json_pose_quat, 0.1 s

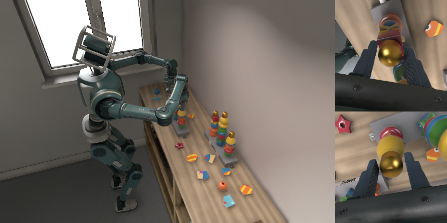R 498 -161 220, 0 0 -100, 8 100 0, 41. L 501 36 219, 0 0 -100, 83 -56 0, 41. Base. Camera 59 -1300 1166, 22 75 -63, 95 -31 -3
{"right": {"position": [0.498, -0.161, 0.220], "rotation": [0.000, 0.042, 0.999, 0.000], "gripper": 0.041}, "left": {"position": [0.501, 0.036, 0.219], "rotation": [0.000, 0.883, 0.469, -0.001], "gripper": 0.041}, "base": [0.000, 0.000, 0.000]}

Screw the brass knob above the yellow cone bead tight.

{"right": {"rotation": [0.000, -0.209, 0.978, 0.000]}, "left": {"rotation": [0.000, 0.738, 0.675, 0.000]}}
